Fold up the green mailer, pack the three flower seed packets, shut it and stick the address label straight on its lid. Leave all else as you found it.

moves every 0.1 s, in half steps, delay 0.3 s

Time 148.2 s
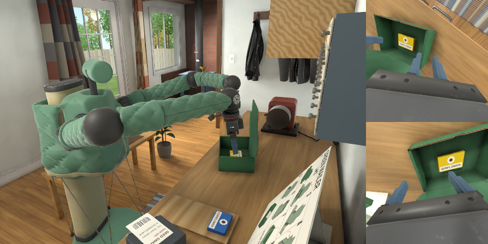C520 R552615481515599501516497599105e442562412 L559612543493591459515542589028e517575680

R467510366500514500504e422518452
R458518367500514500500e418522452
R448524371500514502500e414530452
R442528370500514502500e412528455
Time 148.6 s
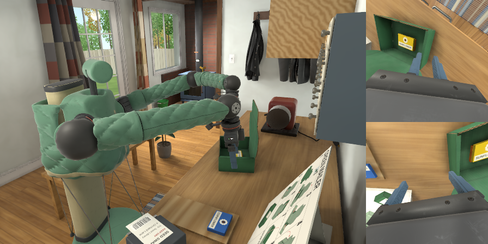C520 R546615452515599499524497597109e428566401 L559612543493591459515542589028e517575680

R444530372500514500500e411530459
R444530372500514500500e411532463
R445530378500512500500e419534468
R455526399500510500500e432530475
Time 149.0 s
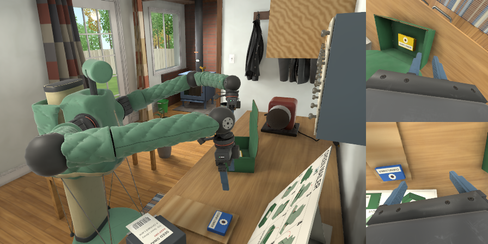C520 R535619426514599498534497594109e411572392 L559612543493591459515542589028e517575680

R470518431498508500500e455516486
R485512464
hold
hold
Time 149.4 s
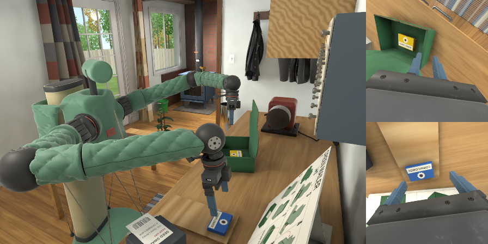C520 R525624403515599497542497591109e396579385 L559612543493591459515542589028e517575680

hold
R503534494
R503562490502500500494
R505572490
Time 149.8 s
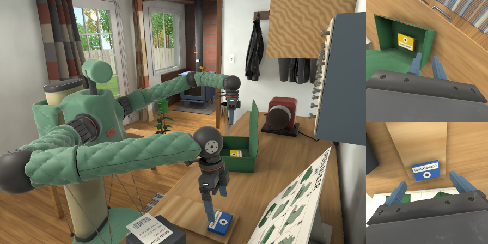C520 R524624401515599496543498590109e394580384 L559612543493591459515542589028e517575680

R507560493500500500488
R506544497
R504526496
R502514498
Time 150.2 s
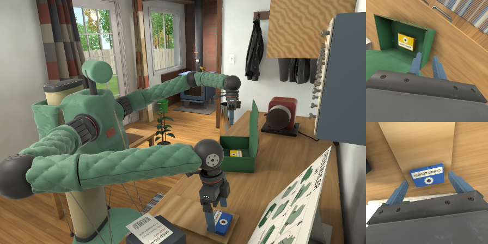C520 R524635399514599496543497590097e394583384 L559612543493591459515542590028e517575680

hold
hold
R502506498502500502475
hold
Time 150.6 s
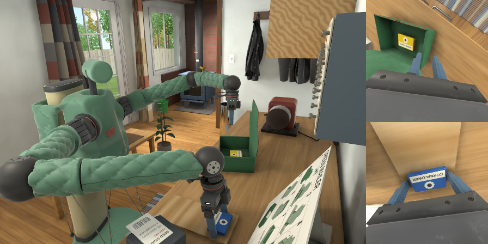C520 R525639399515599496543498590097e394585384 L559612543493591459515542589028e517575680

R502506498500500500500
hold
hold
hold
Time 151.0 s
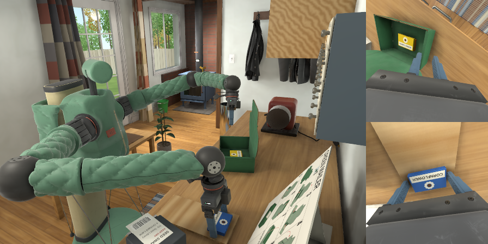C520 R525639399514599496543498590097e395585384 L559612543493591459515542589028e517575680

hold
hold
hold
hold
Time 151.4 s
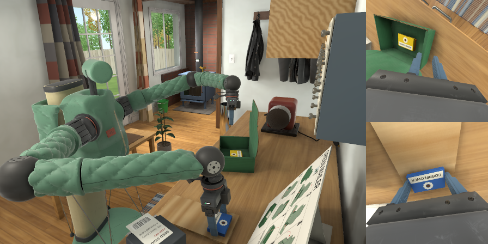C520 R525639399514599496542498591083e394585384 L559612543493591459515542589028e517575680

R498480500e486488499
R496450502e484478500
R495414508500498500500e486472503
R498400520500496500500e493470505
R517416554500492500500e515464511
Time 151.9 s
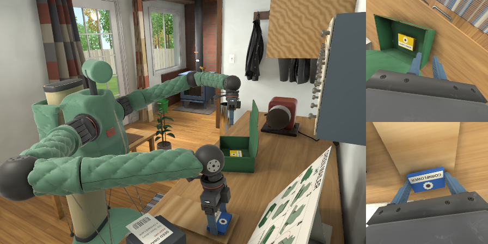C520 R524636399514599496542498591083e394584384 L559612543493591459515542590028e517575680

R540450586500490502500e542460520
R556480608500488502500e562462526
R560494610502488500500e564472526
R558500610502488500500e566474528
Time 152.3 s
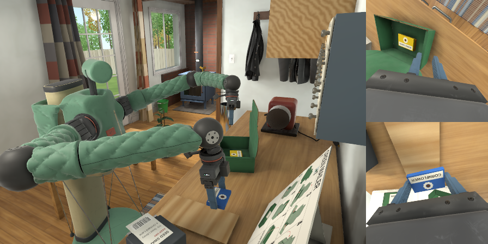C520 R526618407515599496539498592083e395578385 L559612543493591459515542589028e517575680

R558500610502488500500e567474533
R556500612500488500500e569472537
R552502613500488500500e567474538
R545502617500488500500e564476540
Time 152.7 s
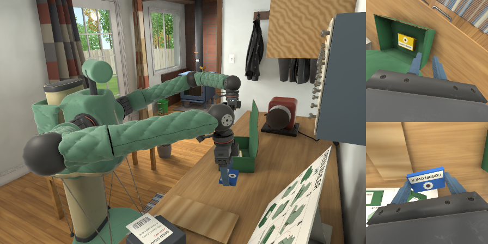C520 R537616431514599498531498595083e410571391 L559612543493591459515542589028e517575680

R535502618502488498500e559478540
R529502621502488498500e555478539
R523502621500488500500e554480541
R521506622500490500500e558478548
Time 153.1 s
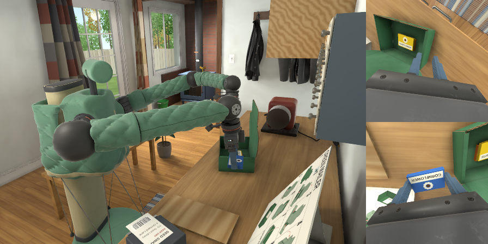C520 R547615455514599499522498597083e426566400 L559612543493591459515542589028e517575680

R521508622502492500500e557478552
R525512621e561478556
R527520617e565484560
R524524591e550490549
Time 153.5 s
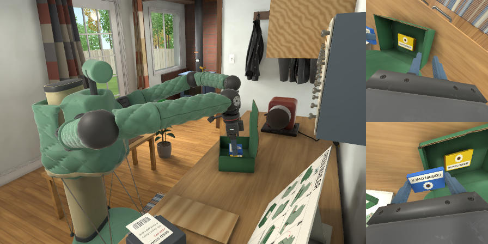C520 R552615481515599500515498599083e439563410 L559612543493591459515542589028e517575680

R516522560
R509514529
hold
hold
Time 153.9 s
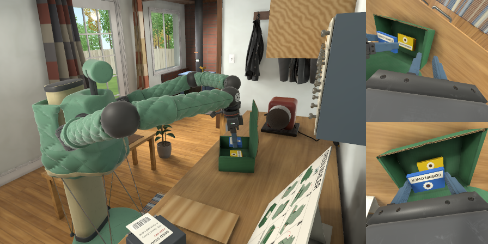C520 R556618503514599500514498599083e452560422 L559612543493591459515542589028e517575680

hold
R506530497
R511556495
R511572495
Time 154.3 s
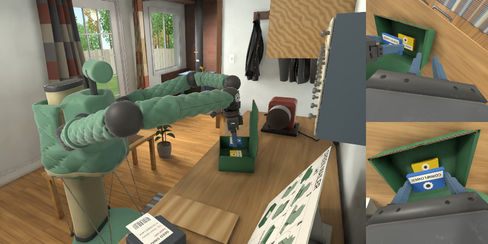C520 R557619506515599501514497599083e454560424 L559612543493591459515542589028e517575680

R511568495e510516501
R508550497
R504528498500500500516
R502512500
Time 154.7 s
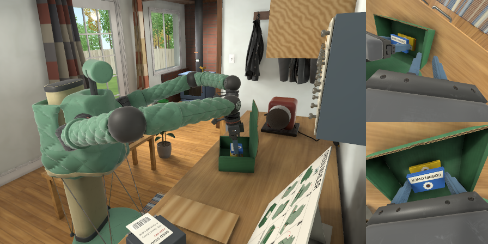C520 R558630505514599501514497599083e456565423 L559612543493591459515542589028e517575680

R502508498
hold
R500506496500500500500
hold
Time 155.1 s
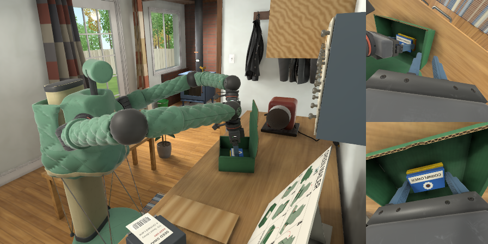C520 R559634505515599501514497599098e458567424 L559612543493591459515542589028e517575680

hold
R502502498
hold
R502500498
R498488498 L501506494
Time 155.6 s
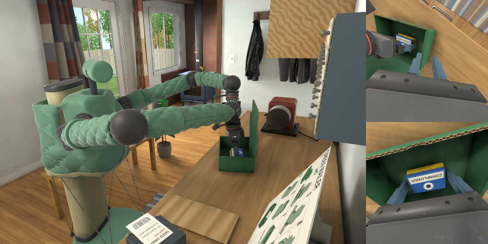C520 R559635505515599500514498599099e458567423 L559612543493591459515542589028e517575680

R494470499500500500496 L499510490
R490448499 L498516484
R488432501500502500490 L498520482500500500494
R488422501502514500500e480454504 L498522480
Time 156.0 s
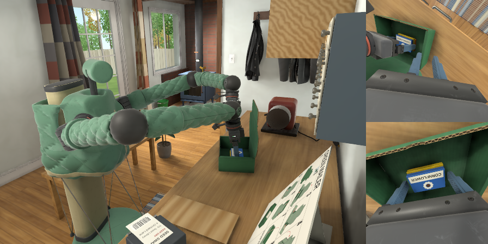C520 R559633505515599500514498599099e457566423 L559612543493591459515542589028e517575680

R488422501504528502491e479450508 L498520480500500500483
R488420499508546505500e481448510 L498522480
R492422495510558505491e483448514 L498522480500498500489
R497422494508566505500 L498522478
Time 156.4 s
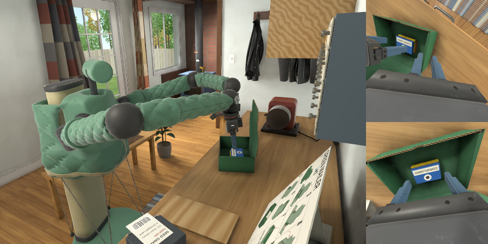C520 R556620506515599500517497598085e454560423 L558615540493591459515542589022e518576678

R501424492508566505491 L498520480
R507420491508568505500 L500516484
R509422487507568507490e489446529 L499512488
R511422485505566507500e489442533 L501508492
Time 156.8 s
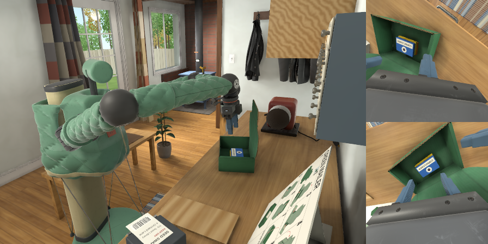C520 R554603506512599500553493584067e451551426 L557619536493591458515542590000e519577675

R513424485504564504496e491448533
R515424485504566504500e493450535
R520426482503568506500e496452540 L502504498
R534434477501566506500e506460547
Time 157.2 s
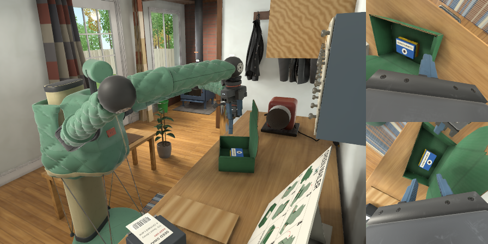C520 R556585504508600500587493549048e450541432 L557621534493591459515542590000e520578673

R549452474502558504500e517470552
R565480474500538502500
R571506475500514500500
R560518478
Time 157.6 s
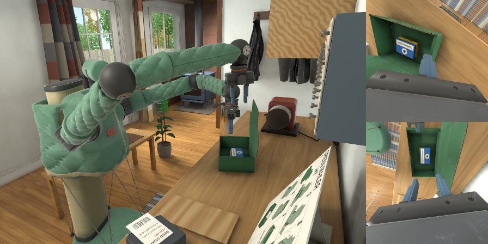C520 R560569500504600499600496503044e450533440 L557621534493591458515542590000e520578673

R546516482
R523508490
hold
R500504496
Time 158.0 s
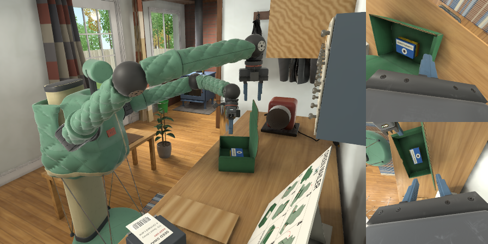C520 R573567496502600499599497485044e458534448 L557621534493591458515542590000e520578673

hold
hold
hold
R504504496
